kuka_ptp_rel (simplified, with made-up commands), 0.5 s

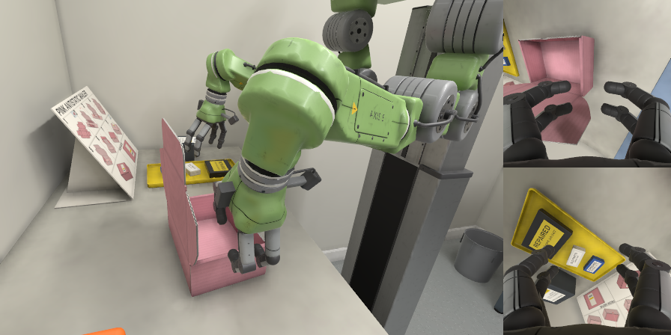R joints -5 -26 88 49 36 -126 1, 517 -197 131, 19 -13 -97, 69 72 4, 97, tips 19 -57 147, 18 56 147, -18 56 147, -18 -57 147. L joints 27 -3 88 18 80 -141 -46, 516 300 151, 6 -43 -90, -14 89 -43, 43, tips 19 30 130, 18 -29 130, -18 -29 131, -18 29 131. Torso joints 758. Base. Camera 598 630 410, -26 -89 -39, -97 25 7

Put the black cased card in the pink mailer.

R: PTP_REL {A1 0.95, A2 3.97, A3 2.41, A4 -9.43, A5 1.16, A6 -2.82, A7 20.13}
R: GRIP(96.8)
L: PTP_REL {A1 0.02, A2 -0.10, A3 0.11, A4 0.02, A5 0.03, A6 -0.03, A7 0.01}
L: GRIP(42.6)
